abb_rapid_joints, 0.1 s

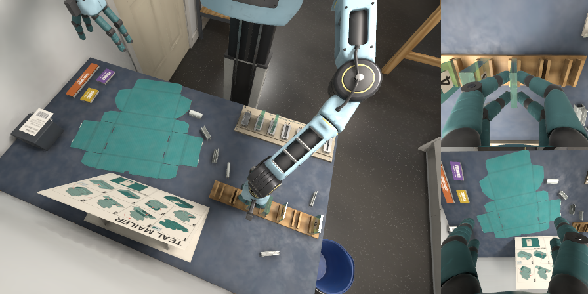R joints 92 93 -79 132 99 -100 -50, 333 -341 410, 0 0 -100, 0 100 0, 112, tips 19 -66 131, 19 66 131, -19 66 131, -19 -66 131. L joints 65 25 -100 53 -97 60 -58, 541 213 77, 0 0 -100, -1 -100 0, 4, tips 19 9 130, 19 -11 130, -19 -10 131, -19 10 131. Torso joints 882. Base. Camera 736 155 830, -41 -14 -90, -35 94 2
T_ROB_R: MoveAbsJ [91.7,93.0,-78.7,132.4,98.8,-99.6,-49.9], vmax, fine, tool0;
T_ROB_R: g_MoveTo 111.7;
T_ROB_R: Set_thumb [18.6,-65.9,131.1];
T_ROB_R: Set_index [18.6,65.8,131.2];
T_ROB_R: Set_middle [-18.6,65.7,131.2];
T_ROB_R: Set_ring [-18.6,-65.7,131.2];
T_ROB_L: MoveAbsJ [64.7,25.3,-100.3,53.2,-97.0,59.5,-58.5], vmax, fine, tool0;
T_ROB_L: g_MoveTo 4.1;
T_ROB_L: Set_thumb [18.6,8.8,130.4];
T_ROB_L: Set_index [18.6,-11.5,130.4];
T_ROB_L: Set_middle [-18.6,-10.4,130.9];
T_ROB_L: Set_ring [-18.6,9.9,130.5];
Set_torso [881.9];
Set_base [0.0,0.0,0.0];

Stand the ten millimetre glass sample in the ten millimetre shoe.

T_ROB_R: MoveAbsJ [91.7,93.1,-78.7,132.5,98.8,-99.6,-49.9], vmax, fine, tool0;
T_ROB_R: Set_index [18.6,65.7,131.2];
T_ROB_L: MoveAbsJ [66.0,27.1,-100.4,56.6,-97.4,60.6,-57.0], vmax, fine, tool0;
T_ROB_L: g_MoveTo 0.0;
T_ROB_L: Set_thumb [18.6,-9.3,120.9];
T_ROB_L: Set_index [18.6,13.8,115.8];
T_ROB_L: Set_middle [-18.6,17.7,114.2];
T_ROB_L: Set_ring [-18.6,-16.3,115.1];
